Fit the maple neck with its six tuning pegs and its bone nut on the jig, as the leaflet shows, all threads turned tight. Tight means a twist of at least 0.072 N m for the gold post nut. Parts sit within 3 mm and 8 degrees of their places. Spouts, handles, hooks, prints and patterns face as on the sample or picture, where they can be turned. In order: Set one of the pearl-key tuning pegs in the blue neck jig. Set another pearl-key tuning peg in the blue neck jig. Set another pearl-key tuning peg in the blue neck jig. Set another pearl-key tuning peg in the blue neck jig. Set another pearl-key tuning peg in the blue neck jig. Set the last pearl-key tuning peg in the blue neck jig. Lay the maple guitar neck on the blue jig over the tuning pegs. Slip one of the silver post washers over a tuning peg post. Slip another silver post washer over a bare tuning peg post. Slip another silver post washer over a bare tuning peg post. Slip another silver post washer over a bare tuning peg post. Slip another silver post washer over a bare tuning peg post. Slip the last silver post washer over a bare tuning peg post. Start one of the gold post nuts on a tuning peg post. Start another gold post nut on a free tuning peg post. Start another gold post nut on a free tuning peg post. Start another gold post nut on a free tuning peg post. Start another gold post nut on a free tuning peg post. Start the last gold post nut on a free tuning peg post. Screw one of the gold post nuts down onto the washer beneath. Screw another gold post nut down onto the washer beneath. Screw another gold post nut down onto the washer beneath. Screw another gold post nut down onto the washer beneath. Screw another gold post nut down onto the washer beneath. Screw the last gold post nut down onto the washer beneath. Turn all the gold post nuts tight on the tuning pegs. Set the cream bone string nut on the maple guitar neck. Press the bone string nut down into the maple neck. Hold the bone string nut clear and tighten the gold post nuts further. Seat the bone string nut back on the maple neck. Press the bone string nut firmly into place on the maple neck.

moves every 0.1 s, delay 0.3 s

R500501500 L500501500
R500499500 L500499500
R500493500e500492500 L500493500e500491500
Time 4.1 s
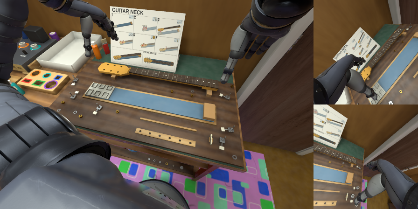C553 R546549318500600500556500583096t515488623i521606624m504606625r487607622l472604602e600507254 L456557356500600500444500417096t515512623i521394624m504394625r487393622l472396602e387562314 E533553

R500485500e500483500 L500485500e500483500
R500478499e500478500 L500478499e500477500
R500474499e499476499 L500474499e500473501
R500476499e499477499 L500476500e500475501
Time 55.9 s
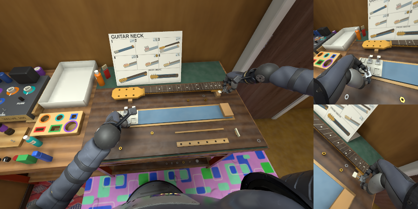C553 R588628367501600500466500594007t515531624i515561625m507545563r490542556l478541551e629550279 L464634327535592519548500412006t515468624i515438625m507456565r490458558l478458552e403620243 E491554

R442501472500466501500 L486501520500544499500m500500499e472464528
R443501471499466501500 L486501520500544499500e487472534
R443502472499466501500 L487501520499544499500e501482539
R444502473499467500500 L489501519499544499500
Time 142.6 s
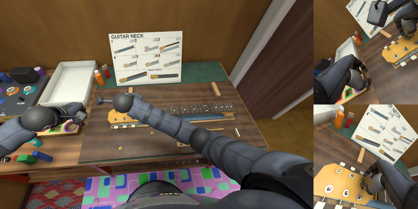C553 R470640348500600500511500599010t515529624i515566625m507543570r490540561l478540555e541614294 L420629326500600500505500400012t515472624i515434625m506456574r490459566l479461559e367580241 E491554

R500499500r500500502l500500502 L502501500
R500494501r500500502l500500501 L507502500
R502491501t500501501 L516505499
R507491502500497500500t500501500 L529508497
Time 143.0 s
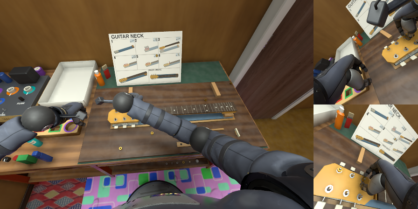C553 R470640348500600500511500599011t515528624i515565625m507543574r490540565l478539559e541613295 L420628326500600500505500400012t515472624i515434625m506456574r490459566l479461559e367580241 E491554

R515493504500494500500i500501500e519498507 L541510496
R526495507500489500500 L551512496
R538498510500484500500t500499500 L557513497
R549500512500479500500 L560514496e538536530
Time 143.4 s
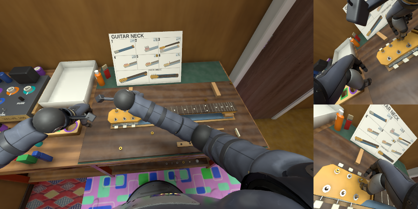C553 R475636349500600500504500600010t515529624i515565625m507543574r490540566l478539560e545612297 L434632325500600500505500400012t515472624i515434625m506456574r490459566l479461559e372588246 E491554

R555500513500476500500 L560514495
R558501514500474501500 L559514495
R559501514499474501500 L559514495
R559501514499474500500e565473492 L558514495e549523522
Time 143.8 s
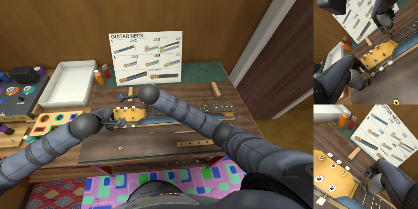C553 R492635353500600500477500597011t515528624i515565625m507543574r490540566l478539560e569611297 L456636323500600500505500400012t515472624i515434625m506456574r490459566l479461559e388604258 E491554

R559501514500474500500e559468491 L555514496e547518519
R559501515500474500500 L548512497e542514514
R558501515500474500500 L539510496e534510509
R558501515500474500500 L526507497
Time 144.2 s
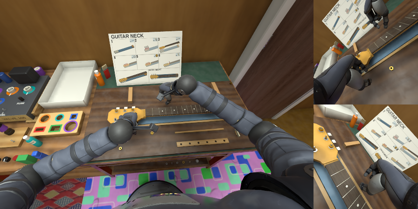C553 R518635358500600500442500581011t515528624i515565625m507543574r490540566l478539560e596601293 L481642320500600500505500400012t515472624i515434625m506456574r490459566l479461559e408614266 E491554

R558501514500474501500 L514504498
R557500514499474501500
R557502514499474500500
R555505514500474500500
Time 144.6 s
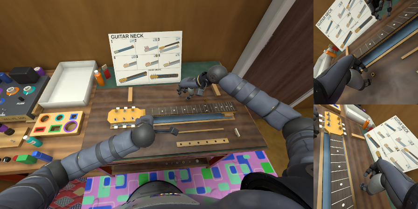C553 R543635365500600500416500554011t515528624i515565625m507543574r490540566l478539560e610589289 L493645319500600500505500400012t515472624i515434625m506456574r490459566l479461559e419617269 E491554

R548510512500477500500
R536517509500482500500 L500501500
R524522505500488499500
R512521502501494499500
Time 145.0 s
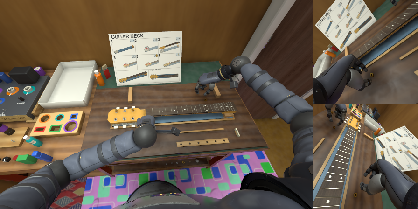C553 R569638371499600499402499518011t515528624i515565625m507543574r490540566l478539560e610585293 L493645319500600500505500400012t515472624i515434625m506456574r490459566l479461559e420618269 E491554

R504514501 L500501500
R501507500
hold
hold
